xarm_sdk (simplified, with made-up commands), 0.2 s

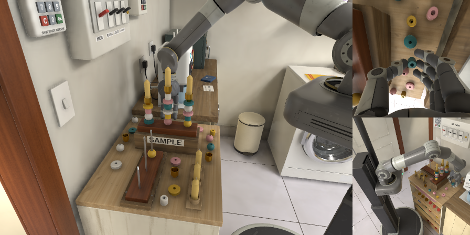R 655 148 69, -7 8 -99, 69 -71 -11, 19, tips 0 -20 175, 30 15 177, 0 22 179, -30 16 177. Base. Camera -44 728 564, 65 -59 -48, -66 -75 2
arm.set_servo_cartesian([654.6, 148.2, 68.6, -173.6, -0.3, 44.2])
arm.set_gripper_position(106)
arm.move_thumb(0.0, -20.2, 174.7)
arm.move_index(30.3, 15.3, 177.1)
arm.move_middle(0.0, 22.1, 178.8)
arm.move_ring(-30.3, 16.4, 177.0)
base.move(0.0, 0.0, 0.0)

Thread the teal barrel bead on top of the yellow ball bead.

arm.set_servo_cartesian([653.9, 159.5, 121.5, -174.8, -0.4, 42.2])
arm.set_gripper_position(23)
arm.move_thumb(0.0, -15.4, 173.1)
arm.move_index(30.3, 15.0, 177.1)
arm.move_middle(0.0, 12.2, 175.7)
arm.move_ring(-30.3, 16.2, 177.1)
